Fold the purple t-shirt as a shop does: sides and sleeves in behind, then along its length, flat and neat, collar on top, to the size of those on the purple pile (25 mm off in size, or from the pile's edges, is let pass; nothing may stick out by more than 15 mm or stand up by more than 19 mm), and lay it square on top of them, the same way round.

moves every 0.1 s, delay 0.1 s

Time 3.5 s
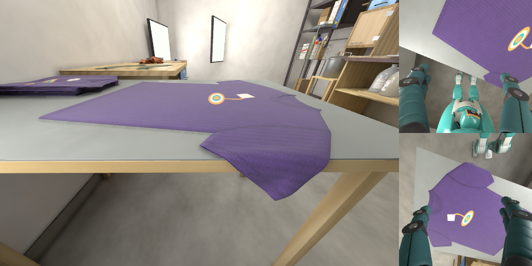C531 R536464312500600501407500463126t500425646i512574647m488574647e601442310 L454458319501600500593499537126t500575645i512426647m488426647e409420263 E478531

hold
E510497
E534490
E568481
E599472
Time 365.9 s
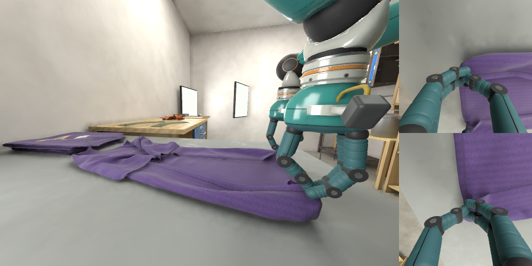C510 R563530350500600500407500536000t500499641i512506644m488504644e615450300 L541529296501600503409500542000t500502641i512501642m488492645e474447271 E472510

R499500498499500500500
R499500497 L501500501
R499500496498500501500 L502499503501499500500
R499500494497500501500 L503499504501499499500
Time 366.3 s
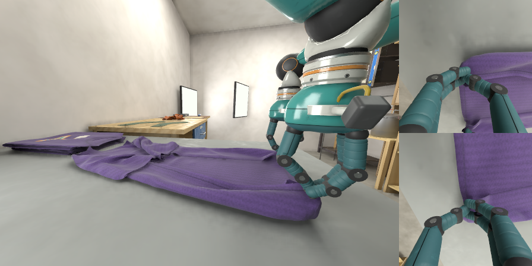C510 R563530348499600498407500535000t500499641i512506644m488504644e615450300 L542529297501600504409500542000t500502641i512501642m488492645e475447271 E472510

R499500493497500501500 L503499505502499499500
R499501492497499501500 L503500505502499499500
R499501492497499502500 L504499506502499499500
R498501492496500502500 L504499506502499499500
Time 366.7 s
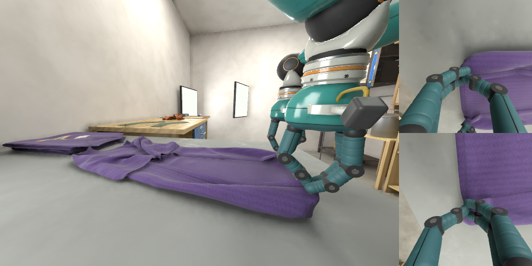C510 R562530345497600494406500535000t500499641i512506644m488504644e615450299 L543528300503600507408500540000t500502641i512501642m488493645e476447270 E472510

R498500493496500501500 L504499506502499499500
R499500493496499501500 L504500506502499499500
R499501493496499501500 L504499506503499499500
R499502493497500502500 L504499506503499499500
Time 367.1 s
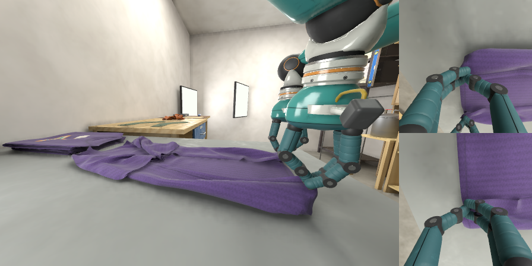C510 R562530342496599488406500534000t500499641i512505644m488503644e615450299 L545528302504599510408500539000t500502641i512501642m488493645e477447270 E472510

R499502494498500502500 L504499505502499499500
R499504494 L504500505502499499500
R499506494499499502500 L504499506502499499500
R499507494499499502500 L503499506502499499500
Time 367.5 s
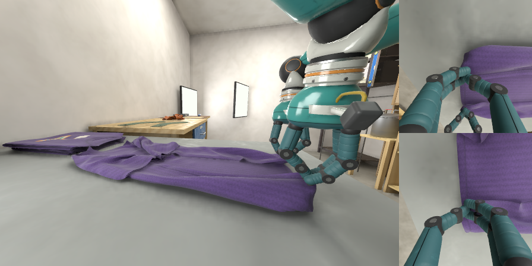C510 R561532339494599486406499534000t500499641i512505644m488503644e615450299 L547528304505599513407500538000t500502641i512501642m488493645e478447270 E472510

R500508495499500502500 L503499505502499499500
R500508496499500501500 L503500505502499499500
R500506497499500501500 L502500504
R499504498 L501499503501499500500
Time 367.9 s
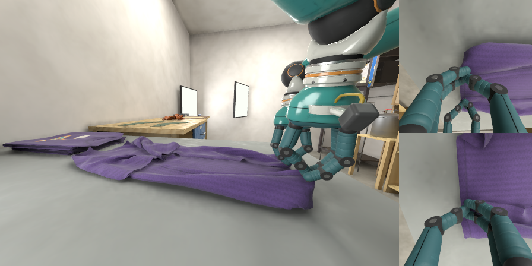C510 R561535338492599485406497533000t500499641i512505644m488503644e616450298 L548528307506599516407500536000t500502641i512501642m488493645e479448269 E472510

R500503499500499501500i500480490 L501499501
R502502498t500515491i500487494m500488494 L501500500
R504501498500500500500t500499500i500498500m500500499
R504500498t500485504i500510502m500512503
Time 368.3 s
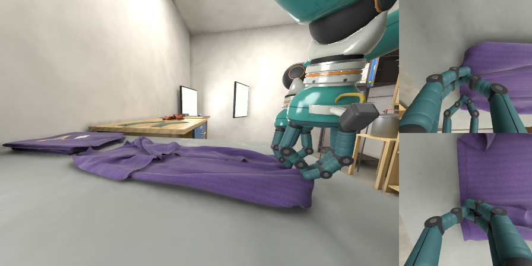C510 R561536337491598484405496532000t500498642i512505645m488503644e616450298 L548527307506598516406500535000t500502641i512501642m488493645e480448269 E472510

R504500499t500487504i500508502m500510503
Rt500482503i500514502m500516503
R502500499t500493501i500506501m500506501
R502500499t500493500i500507500m500507500
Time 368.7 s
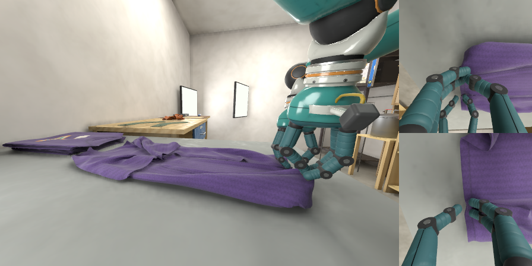C510 R562536336491598485405497532017t500482646i512516647m488516647e616449297 L548527307506598516407500535000t500502641i512501642m488493645e480448269 E472510

R503500499t500498500i500503500
Rt500495500i500505500m500505500
R502500499m500504500
R503501499t500495500i500505500m500505500
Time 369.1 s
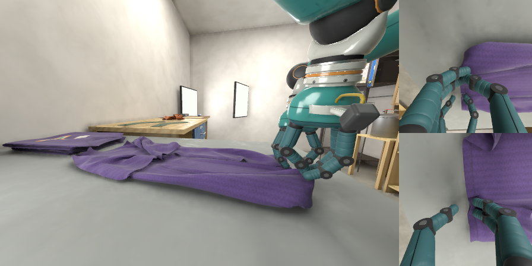C510 R563536336491598485405497532026t500478646i512521647m488521647e617449296 L548527307506598516407500536000t500502641i512501642m488493645e480448269 E472510

R503500499
L500500501
R500497500t500498500i500502500m500502500 L501500502
R500495501 L501500502501500499500
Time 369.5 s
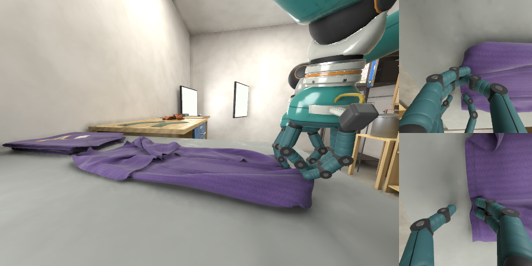C510 R564535336491598485405497532035t500474646i512525647m488525646e617448296 L548527307506598516407500536000t500502641i512501642m488493645e480448269 E472510

R500493501t500498500i500502500m500503500 L502500503501499498500
R500490501m500502500 L502500505501499498500
R500488502t500498500i500502500m500503500 L503501507502499498500
R500488504i500502500 L504501508502498498500
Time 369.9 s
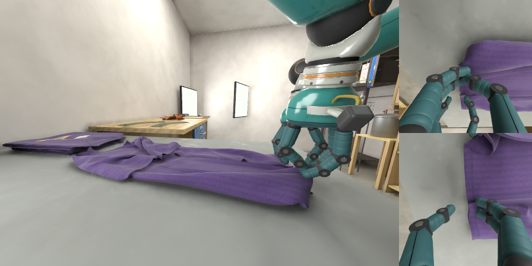C510 R564531336491598485405496532039t500472646i512527647m488527647e617447294 L549527310508598518406501534000t500502641i512501642m488493645e480448269 E472510

R500488504t500498500i500503500m500502500 L504501508502498497500
R500489505 L503501508502499497500
R500491505t500497500i500503500m500502500 L503501509502499497500
R500492506501500499500m500502500 L504502509502499497500
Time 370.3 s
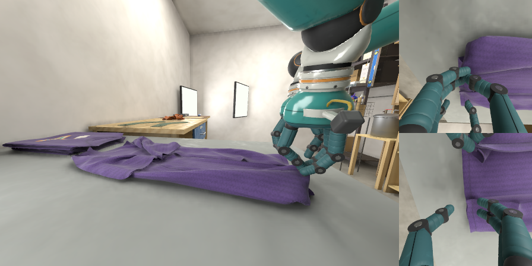C510 R564527338491598485405496532043t500470646i512530647m488529647e617447294 L551528313511597521406504533000t500502641i512501642m488493645e480449269 E472510

R500493507t500497500i500502500m500503500 L503502509502499497500
R500493509501501499500 L503502509502499497500
R499493510501501498500t500498500i500502500m500503500 L503503509502499497500
R499494512502500498500m500502500 L503504507502499497500
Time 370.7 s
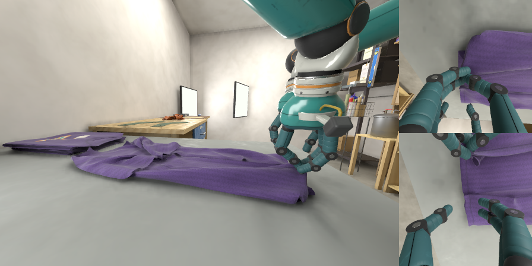C510 R564524342493599486406498533048t500467646i512532647m488532647e617448296 L552529317515596524405507531000t500502641i512501642m488493645e480452270 E472510

R499495513t500498500i500503500m500503500 L502505507502499497500
R499495514501500499500m500502500 L502506506502500497500
R499495515501501499500t500497500i500503500m500502500 L502507505502500498500
R499496515502501498500m500502500 L502508504501500498500
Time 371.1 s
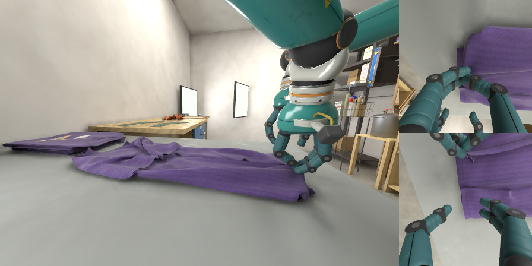C510 R564522347494599488406499533052t500465646i512534647m488534647e615449298 L553531320519595527405510531000t500502641i512501642m488493645e479453270 E472510

R499498513t500497500i500503500m500503500 L501508503
R499499511i500502500m500502500 L501508502501500499500
R499500510t500497500i500503500m500503500 L501507502
R500500507501500499500t500498500i500502500m500502500 L500505501
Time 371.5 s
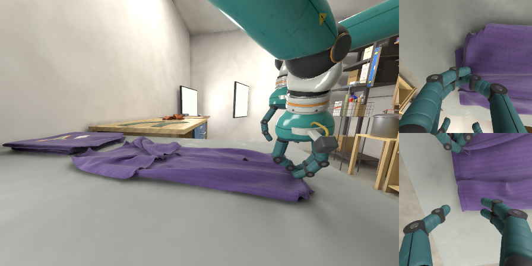C510 R563521352496599489406500534057t500462646i512536647m488536647e613451302 L554534321520594528405511531000t500502641i512501642m488493645e480456271 E472510

R500500505 L500502501
hold
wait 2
L501500499
L501500498
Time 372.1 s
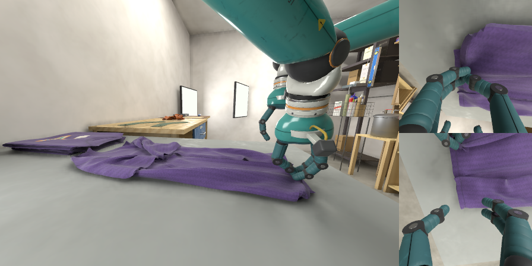C510 R563521354497599490406500534060t500461646i512538647m488538646e612451303 L554535321520594528405511531000t500502641i512501642m488493645e480456271 E472510

L502500496
L503500495
L503500494
L503500494
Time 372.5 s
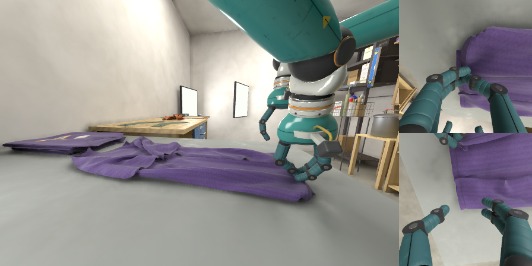C510 R563521354497599490406500534060t500461646i512538647m488538646e612451303 L555535319520594528405511531000t500502641i512501642m488493645e480455270 E472510

L503500494
L504501494
L503501496
L502500497
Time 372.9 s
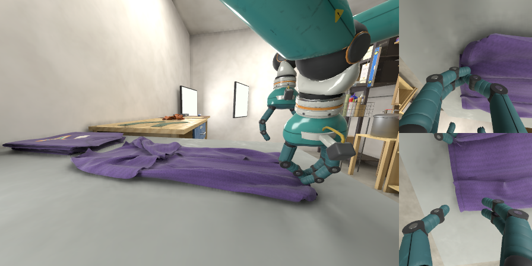C510 R563521354497599490406500534060t500461646i512538647m488538646e612451303 L556535317520594528405511530000t500502641i512501642m488493645e481455270 E472510

hold
hold
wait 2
L501500500t500481488i500512494m500520490
L502499500t500493496i500502499m500510496
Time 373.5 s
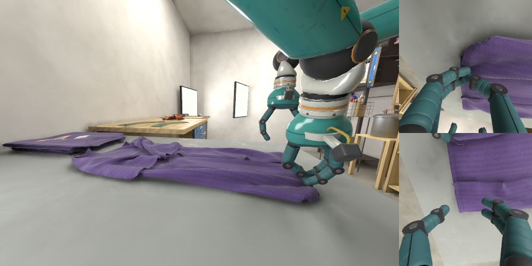C510 R563521354497599490406500534060t500461646i512538647m488538646e612451303 L556535316520594528405511531000t500502641i512501642m488493645e481455270 E472510

L503499499t500508503i500490503m500498500
L503499499t500513504i500486504m500494501
L503499499t500517505i500485504m500490502
L503499499t500513504i500490503
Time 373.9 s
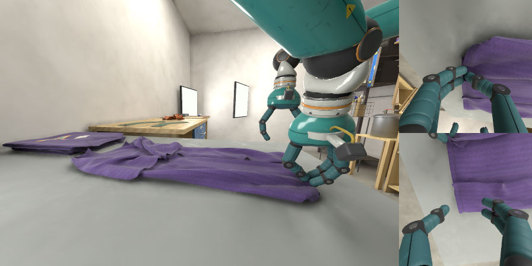C510 R563521354497599490406500534060t500461646i512538647m488538646e612451303 L557535316520594528405511531007t500513645i512489646m488488646e482455269 E472510

L502499499t500508501i500492501m500493501
L502499499t500503500
L502499499t500503500i500494500m500496500
L503499499t500502500
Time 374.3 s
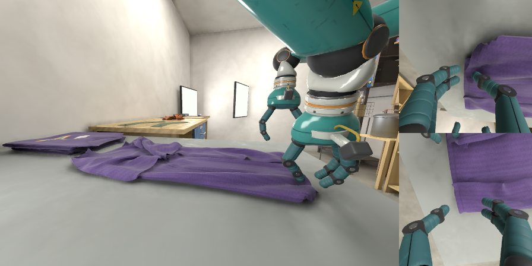C510 R563521354497599490406500534060t500461646i512538647m488538646e612451303 L558534316520594528405511531021t500520646i512482647m488481647e483455269 E472510

L503499500t500504500i500495500m500495500
L503499500i500497500m500497500
L502499499t500505500i500495500m500495500
L502499499t500503500i500497500m500497500
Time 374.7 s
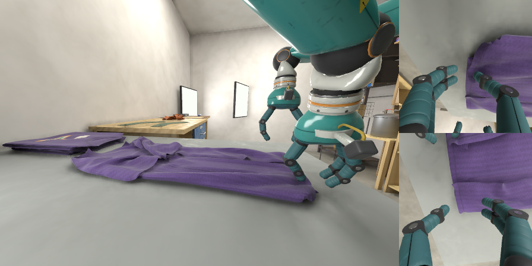C510 R563521354497599490406500534060t500461646i512538647m488538646e612451303 L560534315520594528405511531031t500525646i512477647m488477647e484455269 E472510

L502497499t500505500i500495500m500495500
L501495500t500503500i500497500m500497500
L500491500t500504500i500496500m500496500
L500488500
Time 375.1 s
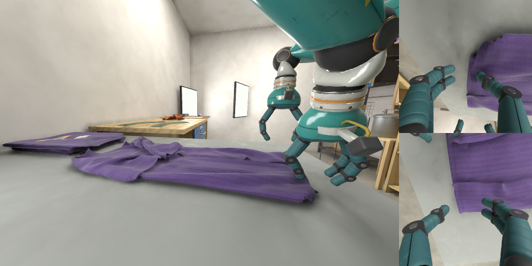C510 R563521354497599490406500534060t500461646i512538647m488538646e612451303 L560532315520594528405511531040t500529646i512472647m488472647e484454268 E472510

L499486500499500500500t500504500i500496500m500496500
L498486499498500500500
L497487498497500500500t500504500i500496500m500496500
L497489496497501501500
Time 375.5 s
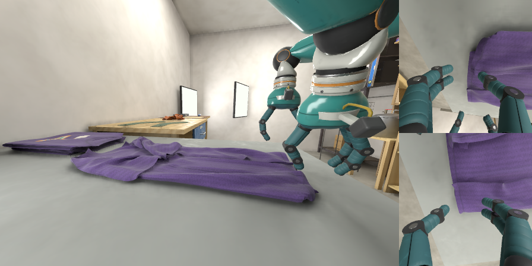C510 R563521354497599490406500534060t500461646i512538647m488538646e612451303 L559526314520595526405512530047t500533646i512468647m488469647e483451269 E472510

L495489495497501501500t500504500i500496500m500495500
L494490493497500501500m500497500
L495493494t500504500i500495500m500495500
L497495497499500501500
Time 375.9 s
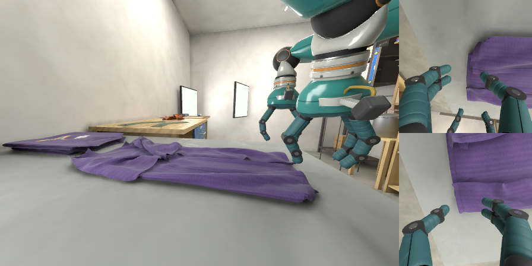C510 R563521354497599490406500534060t500461646i512538647m488538646e612451303 L557522312519596522406512530055t500537646i512465647m488464647e480448269 E472510

hold
hold
L500500499
hold
